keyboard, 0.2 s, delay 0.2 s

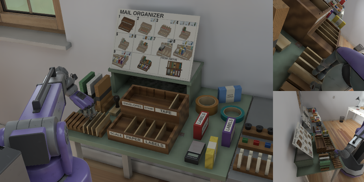R -282 975 1330, 0 100 0, 91 0 -41, 12, tips 15 34 122, 23 61 123, 6 61 122, -8 32 78, -18 33 70. Base. Camera 1822, -4 54 84, 100 7 0

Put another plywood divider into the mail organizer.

> d1 f2 x11 thumb 0 3 0 index 0 -1 -1 middle 0 -4 0
